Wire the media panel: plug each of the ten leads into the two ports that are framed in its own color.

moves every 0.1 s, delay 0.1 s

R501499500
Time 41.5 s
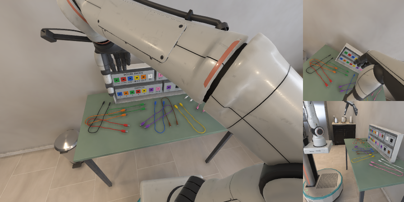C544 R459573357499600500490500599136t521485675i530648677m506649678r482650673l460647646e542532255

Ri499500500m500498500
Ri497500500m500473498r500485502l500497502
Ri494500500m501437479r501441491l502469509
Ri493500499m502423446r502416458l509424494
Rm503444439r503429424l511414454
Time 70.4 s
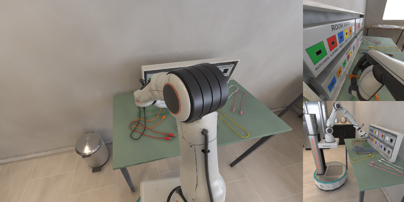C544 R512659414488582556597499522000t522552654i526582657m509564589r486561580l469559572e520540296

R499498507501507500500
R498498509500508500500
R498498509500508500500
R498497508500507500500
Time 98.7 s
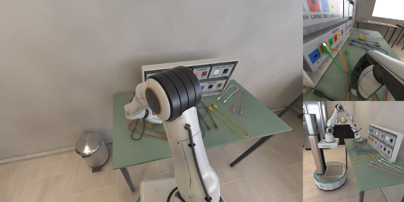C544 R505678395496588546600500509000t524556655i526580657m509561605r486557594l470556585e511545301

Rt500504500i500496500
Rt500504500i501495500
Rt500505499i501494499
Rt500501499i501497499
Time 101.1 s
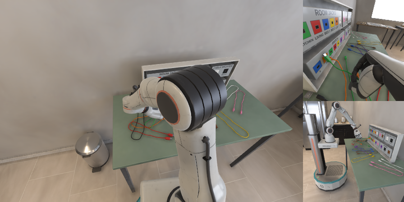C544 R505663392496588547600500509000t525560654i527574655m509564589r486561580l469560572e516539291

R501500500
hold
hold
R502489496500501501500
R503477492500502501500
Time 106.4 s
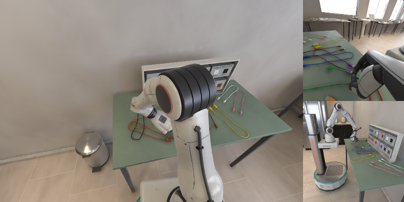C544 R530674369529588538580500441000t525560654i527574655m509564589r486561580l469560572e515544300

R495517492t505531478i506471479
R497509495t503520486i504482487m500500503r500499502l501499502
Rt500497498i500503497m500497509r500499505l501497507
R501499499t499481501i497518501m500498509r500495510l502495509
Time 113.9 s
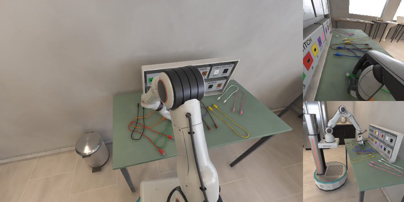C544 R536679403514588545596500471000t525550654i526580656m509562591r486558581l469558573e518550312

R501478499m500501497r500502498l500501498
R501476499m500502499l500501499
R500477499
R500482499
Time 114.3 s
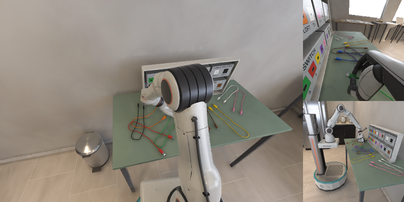C544 R536669403514588545596500471001t525550654i526581657m509564588r486560579l469560571e520546306

R501489500t502511495r499502500
R501495500l501500501
hold
hold
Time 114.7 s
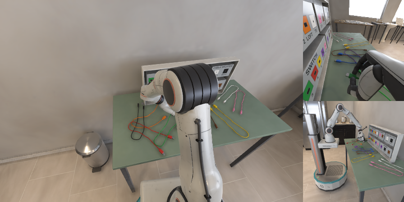C544 R536666403514588545596500471001t525550654i526580657m509564588r485561579l469560572e521545305

R494490497500497500500
R487479495500494500500
R481469493500491500500t502513495i502487493
R478464493500488500500t502512495i502488493
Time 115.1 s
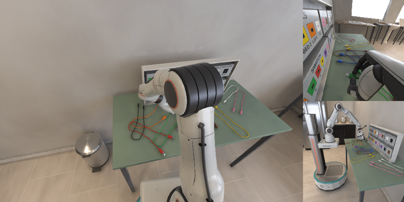C544 R531658401510588546598500479001t525550654i526580657m509564588r485562579l469560572e521541298

R476461493500487500500t502514494i502486492
R474459492500487500500t502517492i503483490
R473458492500487500500t503520490i504481488
R474460492500487501500t504522489i505479487
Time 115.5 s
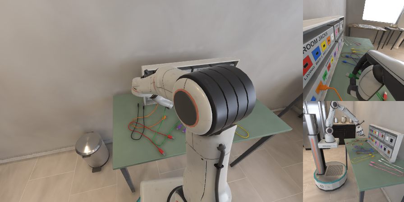C544 R519641398501588547600499499001t525550654i526580657m509564588r485562579l469560572e525535283

R474460493500487501500t504525487i505476485
R475460494500487500500t504526486i506475484
R476467502500488500500
R479478510500491500500
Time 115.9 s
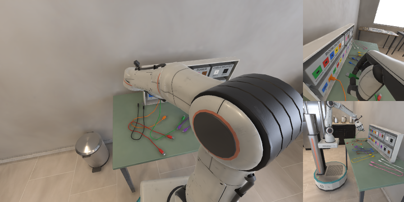C544 R507624397492588546598499518001t525550654i526580657m509564588r485562579l469560572e529533273

R486492519500495501500
R492503523500498501500t504522488i505478486r500500499l500500499
R496508523t503521489i504480487
R497508519t504523488i505477486
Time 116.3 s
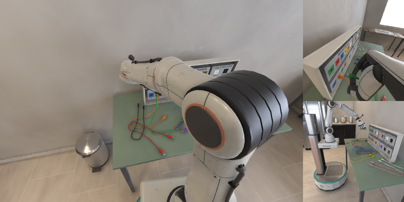C544 R502624405490589545597499523001t525550654i526580657m509564588r485561579l468560571e525534280

R499504511t504526486i505475483l501500501
hold
Rt504524487i505476484
Rt503520490i504480488m500501499r500501499l500500499
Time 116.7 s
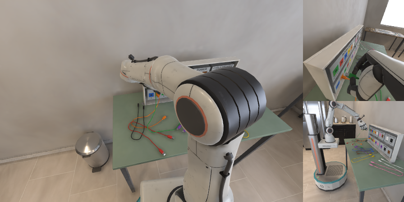C544 R502625408490588546597499523001t525550654i526580657m509564588r485561579l469560572e524535282

Rt503516493i503484491m500501497r500502497l500501498
Rt502512495i503488493m500501498r500501498
Rm500499500l501500500
Ri501488493m500499502r500499501l501499501
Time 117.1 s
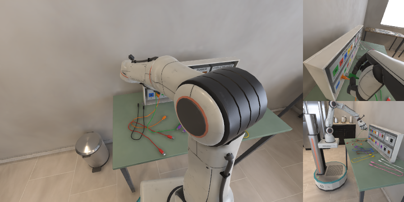C544 R502625408490588546597499523001t526550654i527580657m509565586r486562577l468561570e524535282

R499500506
R497501517499500500500
R497502522
R497501521499500500500m500500501r500500501l501500501
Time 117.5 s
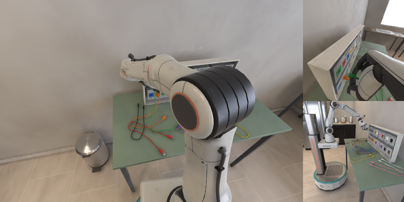C544 R500626414490589545597500523001t526550654i526580656m509564588r486561578l468560571e522537287

R498499515t502515493i503485491
R499499508500500500500t502518492i503483490
R500499504t503519491i504481489
R500499503t502515493i503485491m500500499r499501498l500500499
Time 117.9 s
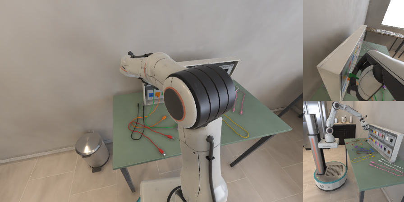C544 R499626419490589544597500522001t526550654i526580657m509564589r486561579l469560572e520539292

Rt502511495i503488494
R501499500i502488494r499500499
Rl501500501
Rt501514494i502487492m500500501r500500501
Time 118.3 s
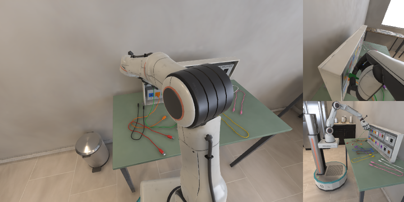C544 R499626420490589544597500522001t526550654i526580657m509564588r485561578l468560571e520539292

Rt502513494i503487493
Rt501512495i502488494
R501498501
R500497502t502512495
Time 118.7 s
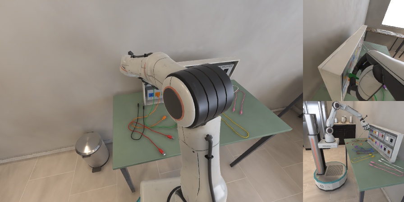C544 R499626420490589544597500522001t525550654i526580657m509564589r485562579l468560572e520539292

R500497502t503513494i503487492
R501498503t503516493i503484491
R503499505t503518491i504482489
R503501505t503521490i504480488
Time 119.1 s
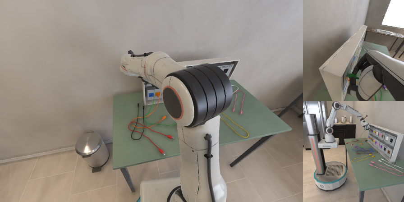C544 R499625421490589544597500523001t525550654i526580657m509564589r485562579l468560572e520539293

R500502503t504524488i505477486
R498501502t505526486i505475483
R496500502500499500500i505475483
R495499502
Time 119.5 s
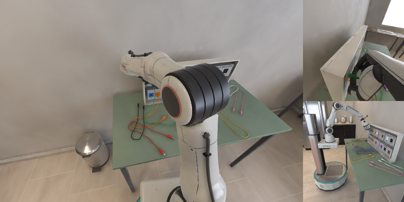C544 R499626422490589544597499523001t524550654i526581657m509564589r485562579l468560572e519540294

R495497503
R498497504
R500497505
R502497505
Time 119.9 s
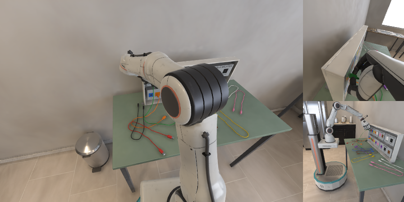C544 R499626422490589544597500523001t524550654i526581657m509564589r485562579l468560572e519540294

R503498505
R502499504
R499499503
R498499503
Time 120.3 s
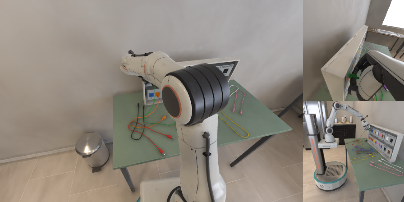C544 R499626423490589544597499523001t523550654i526581657m509564589r485562579l468560572e519540294

R498499503
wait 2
R500499500t508529483i507472480
R501500498t506524488i505477485
Rt502509497i502491496
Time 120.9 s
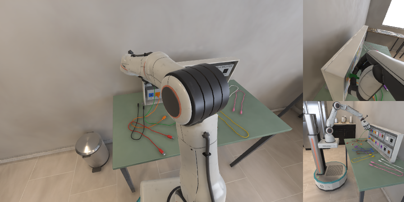C544 R499626422490589544597499523001t524550654i526581657m509564589r485562579l468560572e519539294

Rt499500500i500501500
Rt499498500
Rt499498500i499502500
R501499499t500497500i500502500
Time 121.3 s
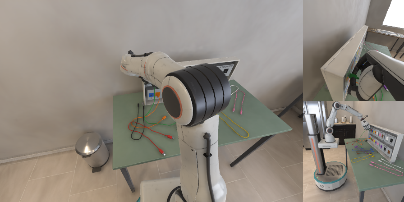C544 R499626422490589544597499523004t524549654i526582657m509564589r485562579l468560572e519539293

Ri500502500
hold
Rt501500500i499502500m500498506r500497504l501498505
Rm500497510r500498504l500499505
R501499497500500501500m500497511r500497509l501497508
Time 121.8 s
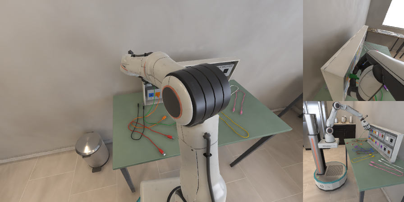C544 R499626422490589544597499523006t524546654i525585657m509563592r486560582l469558574e519539293

R502501490500501504500t500501500m500500505r500499505l500499505
R502502483500501507500i500500499m500500503l501500502
R502500487500500506500m500500503r500500503l501498504
Rm500500503l501498504
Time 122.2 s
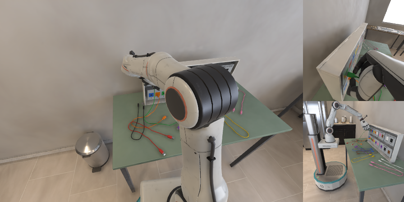C544 R499627418484588544597506523005t524547654i525586657m509561600r486558588l469557580e522537289

Rm500500503r500500503
Rt500502500i500497500m500501503r500499504l501500502
Rt500505500i500495500
Ri501495500
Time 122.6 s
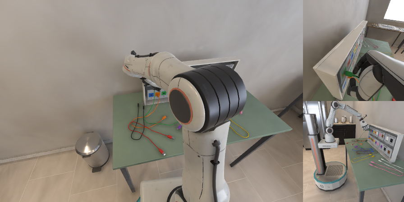C544 R499626417483588544597507523004t524548654i525585657m509561604r486557593l470555584e522537289

Ri501495500
Rt500503500i500501500
Ri500501500
Rt500498500i500499499
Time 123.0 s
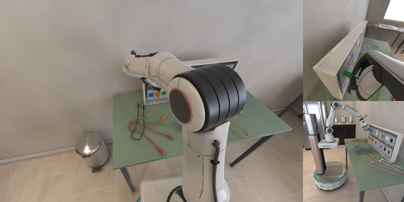C544 R499626417483588544597507523000t524553655i526582657m509562605r486557594l470555585e522537289

Rt501507496i502488495m500500498r500500498l500501498
Rt502514492i503482491m500499495r500500496l501500496
Ri503484492r500500496l501501496
Rt502516492i503484491m500500495r500500496l501501496
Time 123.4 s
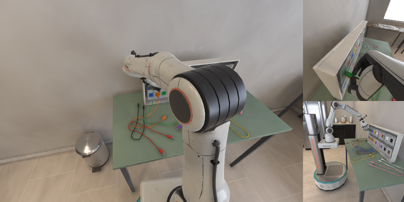C544 R499626417483588544597507523000t524552654i526581657m509561602r486557591l470556582e522537289

Rm500500495r500500496l501501496
Rr500501496
R500499502m500500496r500501496l500501497
R499499504m500500496r500501496l500501497
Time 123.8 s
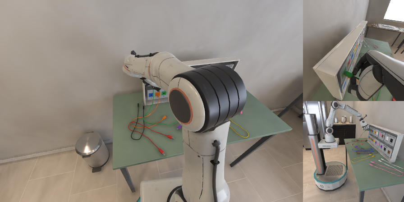C544 R499626417483588544597507523000t524552654i526581657m509561596r486557586l470557578e522537289

R499499506t503519490i504481489m500500496r500501496l500501497
R499499507t505523487i505478486m500501496r500501496l500501497
R497499507t506526485i506475484l500501497
R496498508t507529482i506472481m500502498r499502498l500501498
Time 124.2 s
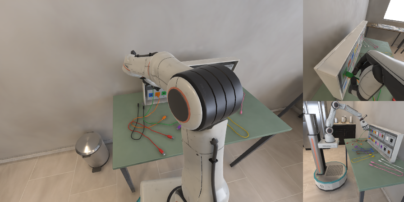C544 R499627419484588544597507522000t522552655i526581657m510562591r486559581l469558574e521538291

R498497508t507532480i507469478
R501497508t508533479i507468477r499502499
R502499507t510534478i508467477m500501499
R503502506t510535477
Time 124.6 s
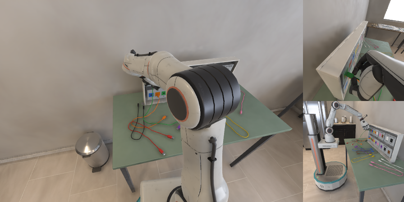C544 R499626420483588544597507523000t519552655i526581657m510563590r486560580l469559572e521538291

R501503505
R498503504
R496502504
R496501503
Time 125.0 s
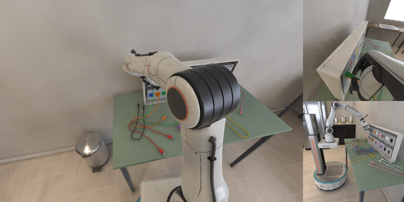C544 R498626420483588544597507523000t519553655i526581657m509564589r486561580l469559572e521538292

R498501504500500500500
R500501504
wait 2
R499501506
R499500506
R500500502
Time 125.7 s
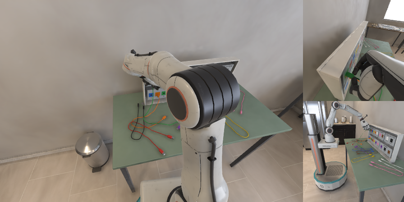C544 R498626420483588544597507522000t519553655i526581657m509564589r486561580l469559572e521538292

R501500498t508527484i506473483
R501500497t503510495i502490495
Rt499500500i500501500
Rt499499500i500502500
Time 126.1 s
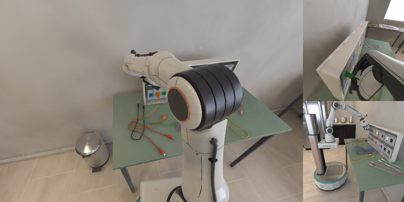C544 R499626419483588544597507523000t520552655i526581657m509564589r486561580l469559572e522538290

Rt499498500i499503500
Rt500497500i500503500
Rt501494500i499505500m500499503r500499502l500499502
Rt503495500m500499508r501496504
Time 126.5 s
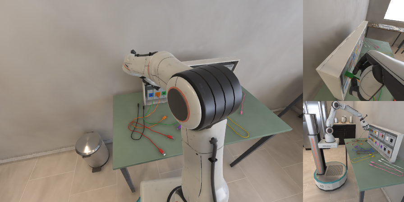C544 R499626419483588544597507523004t519549655i525585657m509564589r486560580l469559573e522538290

Rt504497499m500499508r500498508l501497507
Rt504499499i500500499m499500509r500499506l501499504
R501498498t502499499i500501499m499499508r500500504l501498508
R503492493t502497500i500503499m500498506r500500503l501499506
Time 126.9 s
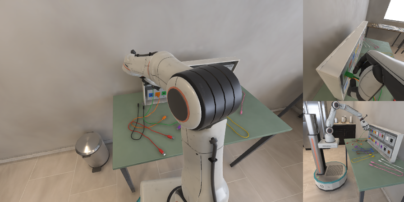C544 R499626419483588544597507523008t524546654i525588657m509562601r486558588l469557579e522538290

R505486486t501497500m500499505r500500503
R507483475i500501500r500500503
R509485467r500500503
R510487462r500500503l500500501
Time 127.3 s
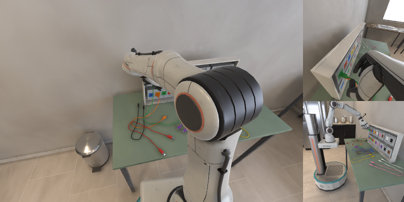C544 R501620410483588545597507523012t524543654i525591656m509561605r486557591l470555584e526534280

R510489460
R509491462
R508493467
R507494473
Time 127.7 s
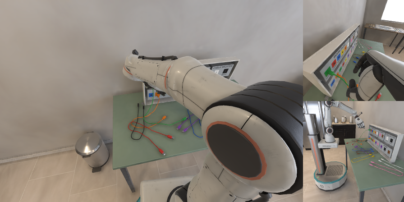C544 R505616394483588545597507523012t524543654i525591656m509561605r486558593l469555585e533532266

R505495479
R503497488
R502500496
hold
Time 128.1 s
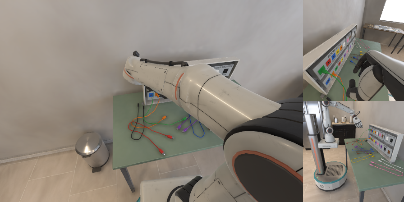C544 R506614388483588545597507523012t524543654i525591656m509561605r486558593l469555585e536532261

R501500500
R501500498500501500500
R502508490501504500500
R504518482501508499500
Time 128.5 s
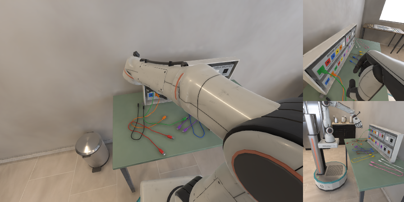C544 R507615388484588545597507521012t524543654i525591656m509561605r486558593l469555585e536532261

R505528475502513499500
R506534472502516499500
R506538475502517499500
R506540481502518498500
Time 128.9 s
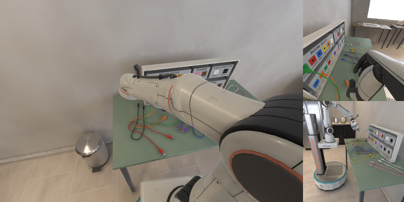C544 R510630376496586550600505498012t524543654i525591656m509561605r486558593l469555585e534532264

R506541488502518498500
R505540494502518498500
R504539502501518498500
R503539509501518498500
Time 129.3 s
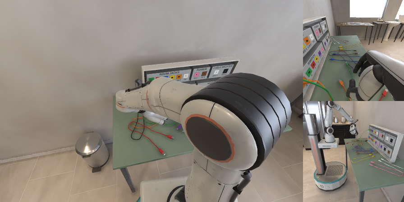C544 R513648374514584552596502471012t524543654i525591656m509561605r486558593l469555585e522535280

R502537515501517499500
R502533518501515499500
R502528519501512499500
R501523518501510499500
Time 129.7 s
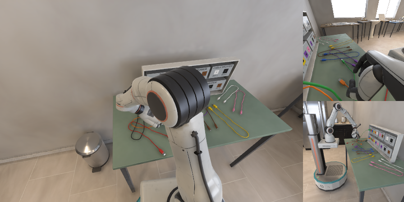C544 R514663381528583549586500449012t524543654i525591656m509561605r486558593l469555585e510544299

R501518516501508499500
R501514513500506500500
R501507507
hold
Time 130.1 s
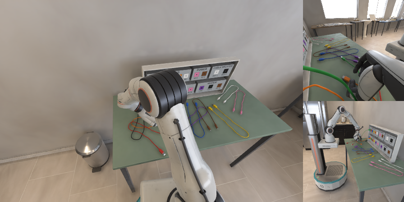C544 R514670386534582546581499441012t524543654i525591656m509561605r486558593l469555585e506551308

hold
R501499499
hold
R505502501t500502499i500498499
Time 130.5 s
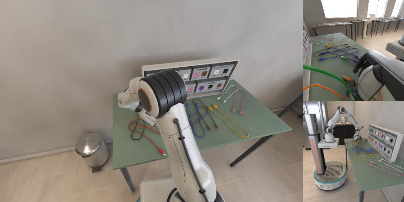C544 R514669386533582546581500441012t524543654i525591656m509561605r486558593l469555585e506551308

R511506505501499500500t501510497i501491496m500501497r500500498l501500497
R516512508501497500500t500504499i500497499m500501500r500499500l501500499
R517515509t501511496i502490496m500500497r500500497l501501497
R514517507500498500500t499496502i499503502m500500502r500500502l500500502
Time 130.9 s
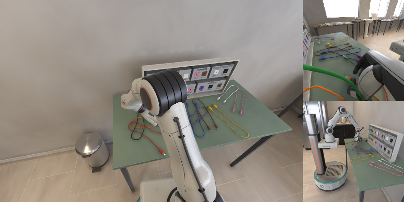C544 R520674390532582548583500444002t525550652i526585654m509562604r486557592l470556583e507552311

R507518503
R503516500
R501515499
R501511500i500501501
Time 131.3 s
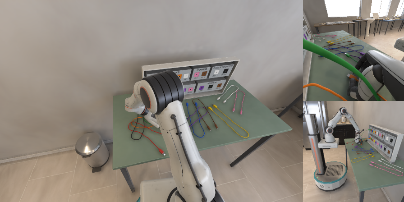C544 R522682391532582548583500444008t524545654i525588656m509562605r486557594l470555585e506556315

hold
Rt500499501
R501501499
hold
Rt500505501i500495500
hold
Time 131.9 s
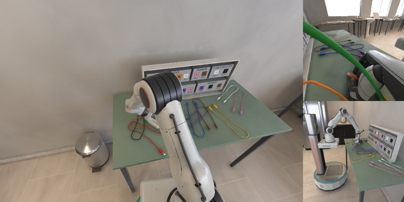C544 R522683391532582548583500445008t525545654i525588657m509562605r486557594l470555585e506557315

Ri501495500
Rt499503500i501495500
Rt500503498i501495498r500500499l500500499
Rt501514493i503485492m500500496r500500496l501500496
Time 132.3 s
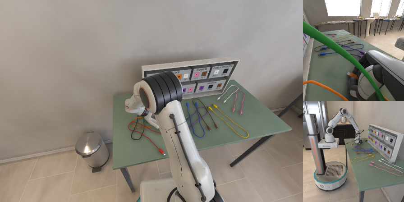C544 R522683391531582548583500445002t525549655i526583657m509562605r486557594l470555585e506556315

Rt503525486i505476485
Rt503526486i505475484m500500495r500500496l501501496
Rm500500495r500500496l501501496
Rt503526486r500500496
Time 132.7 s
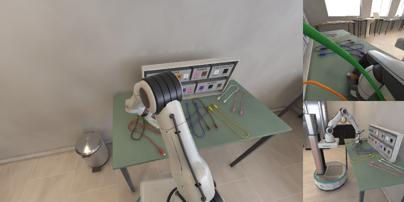C544 R522683391532582548583500445000t525551654i526582656m509562600r486557590l470556581e506557315

R500499499m500500496r500501496l501501497
R500496499m500500496r500501496l500501497
R500492499
R501488499t503523488i505477486m500500496r499501496l500501497
